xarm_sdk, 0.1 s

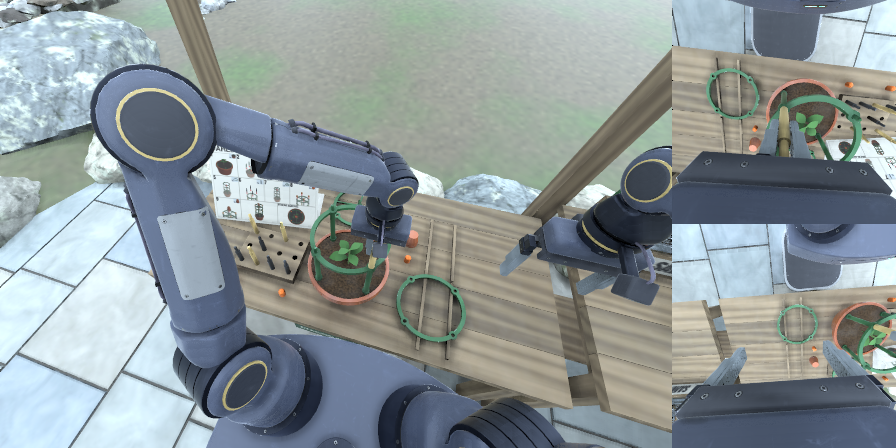R 321 -260 483, 0 0 -100, 0 100 0, 110. L 365 21 363, 0 0 -100, -1 100 0, 15. Base. Camera 42 19 900, 56 16 -81, 28 -96 0
right.set_servo_cartesian([320.7, -260.2, 483.0, -180.0, -0.1, -180.0])
right.set_gripper_position(850)
left.set_servo_cartesian([365.1, 20.8, 363.4, 180.0, -0.1, -179.6])
left.set_gripper_position(114)
base.move(0.0, 0.0, 0.0)

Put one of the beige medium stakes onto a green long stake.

right.set_servo_cartesian([320.9, -260.3, 482.9, -180.0, -0.1, -180.0])
left.set_servo_cartesian([365.2, 20.0, 359.9, 180.1, -0.2, -179.6])
left.set_gripper_position(0)
